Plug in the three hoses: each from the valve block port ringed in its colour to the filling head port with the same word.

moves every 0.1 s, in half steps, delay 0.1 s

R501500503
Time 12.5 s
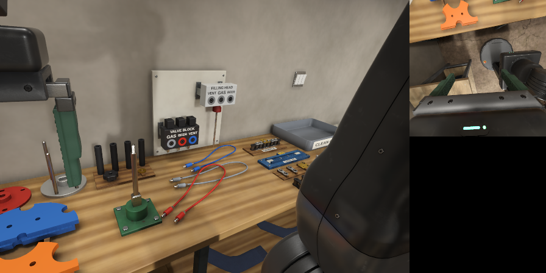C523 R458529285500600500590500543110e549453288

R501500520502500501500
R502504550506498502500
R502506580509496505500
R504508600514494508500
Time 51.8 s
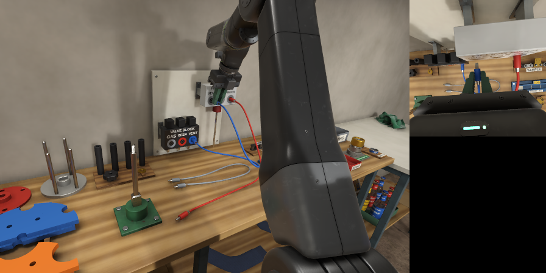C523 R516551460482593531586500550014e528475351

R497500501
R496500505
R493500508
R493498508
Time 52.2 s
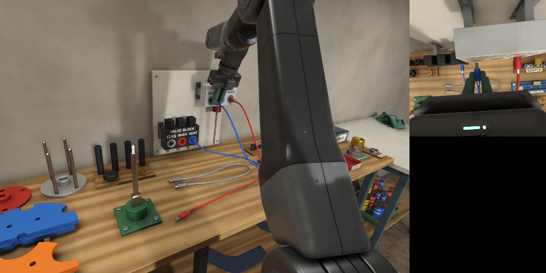C523 R516552461482593531586500550014e528475351

R492498510
R494496510
hold
R496498505
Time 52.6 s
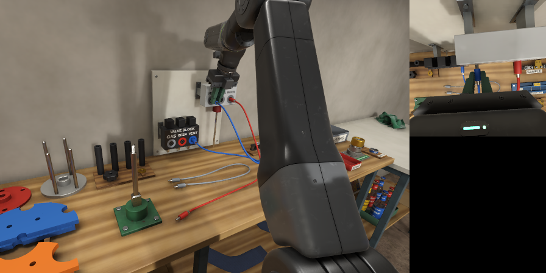C523 R515551463482594530586500551014e527477353

hold
hold
R491500512
R486500520
R484500526
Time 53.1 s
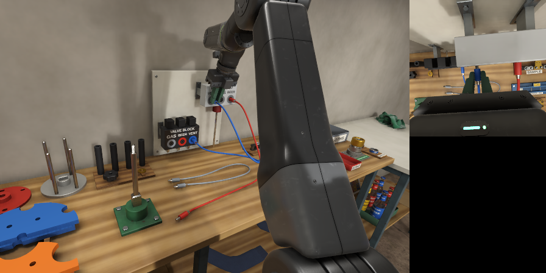C523 R514551463482594530586500550014e527478354

R480500531
R482500531
R484500524
hold
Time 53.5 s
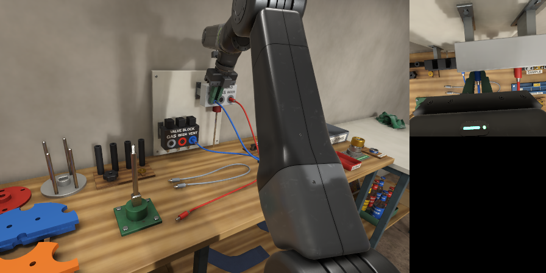C523 R514551465483594528586501551014e526481357

R487500523
R491500514
R495500507
R498500499
R501500496
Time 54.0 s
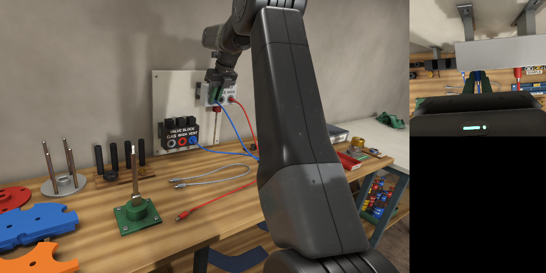C523 R514551465482594530586500550014e526480356

R502500494
hold
hold
R500498496500500500517
hold
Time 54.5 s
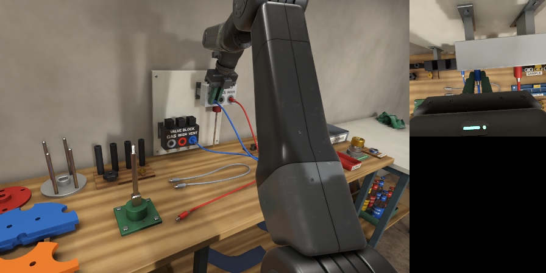C523 R514551465482593531586500550014e527478355

hold
hold
R502494494
R510474480
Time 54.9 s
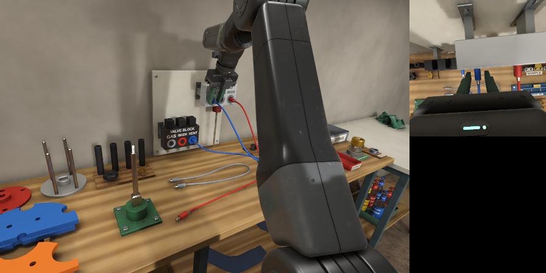C523 R514551464482593531586500550031e527478354

R521452463500498500500
R533444442502486501500
R537456426502474501500
R526484420502466501500
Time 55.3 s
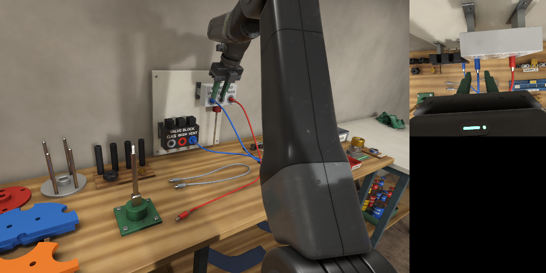C523 R518544457480593531584500554031e530472347

R509512420502464501500
R492530426502462501500
R486534430500462500500
R482536435499462502500
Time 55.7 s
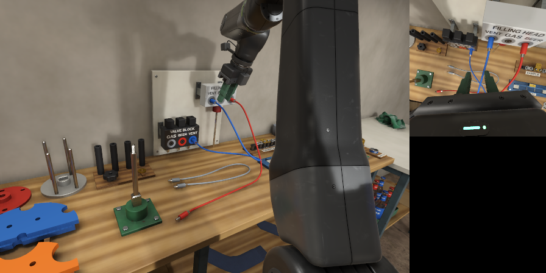C523 R520545441472592527568499574031e534465336

R481534439501464503500
R479534443501464503500
R477534444501462503500
R478534446499462502500
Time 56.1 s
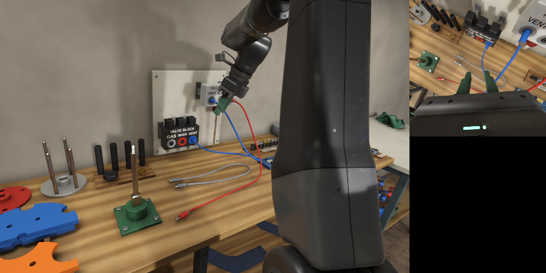C523 R516552429465592519545499589031e534463331

R478534446499464502500
R478534446499464502500
R478534446501462503500
R478532446501462503500
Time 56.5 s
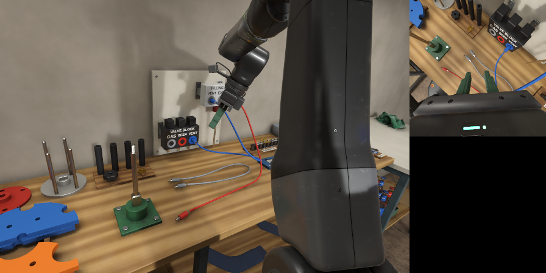C523 R511560418459591508519500598031e533462330

R478534446499464502500
R478534446499464502500
R477534448499462502500
R478536446499462502500
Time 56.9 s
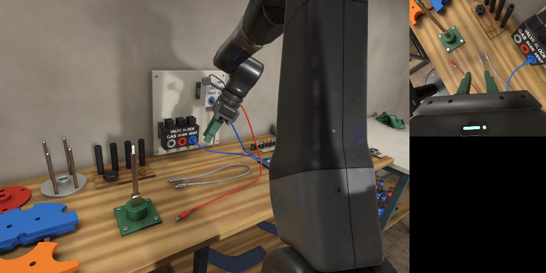C523 R506568407457590497492500600031e532463331

R480538445499464502500
R478538445499464502500
R477540444499462502500
R477546442499462502500
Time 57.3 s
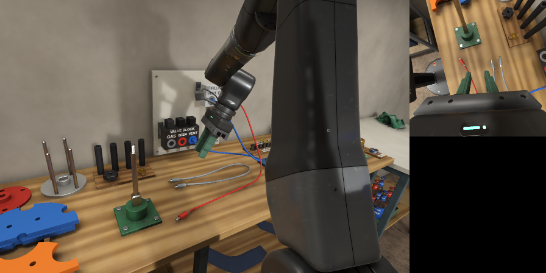C523 R502576396458590485465500594031e529464332

R478550440499464504500
R478556440497464503500
R477560442497466501500
R479562449500474500500
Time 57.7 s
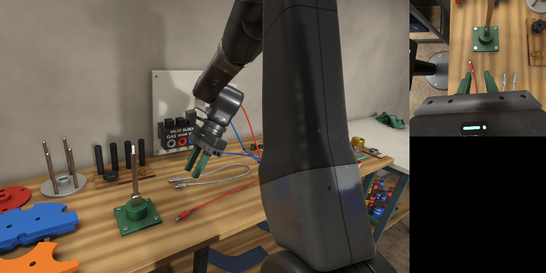C523 R496587384463589473441500580031e524466336

R484560458500484500500
R491550473500492500500
R497538486
R500518496
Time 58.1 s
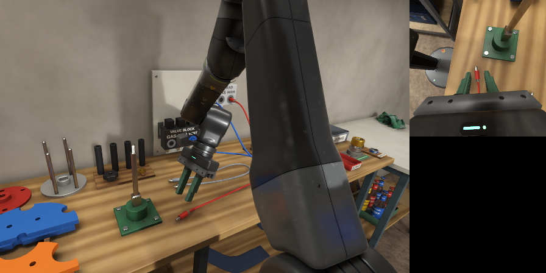C523 R493600375467588467430500571031e518470341

R501506498
hold
R501498498
R501500498
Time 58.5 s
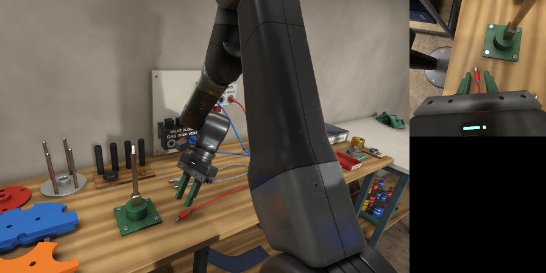C523 R492602375467588467430500571031e517472343

R503516497499496502500
R507534498499492502500
R507542498500494500500
R503542497500496500500
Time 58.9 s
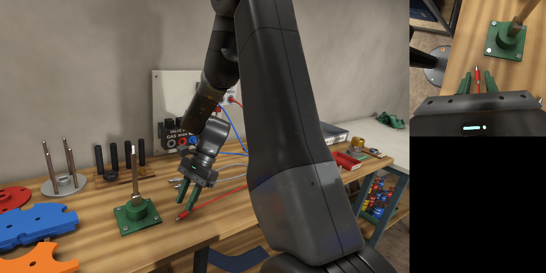C523 R493607375467588466427500569031e517474346

R501534496
R503524499
R503512499
R501504498
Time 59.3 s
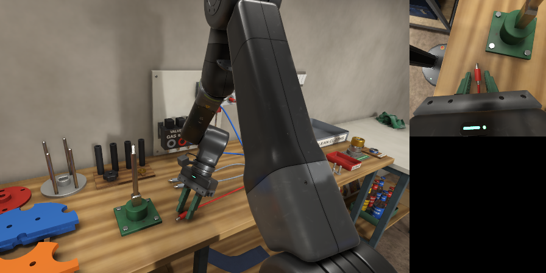C523 R494614374468588465427500568031e515479352

hold
R501500498500500500470
hold
R501498498
hold
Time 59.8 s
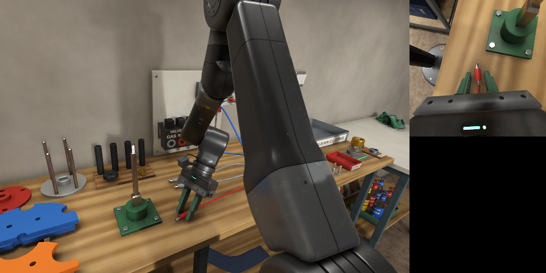C523 R494614374468588465427500568020e515479352

hold
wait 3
R492472510
R485446522500502500500
R482440530502512501500
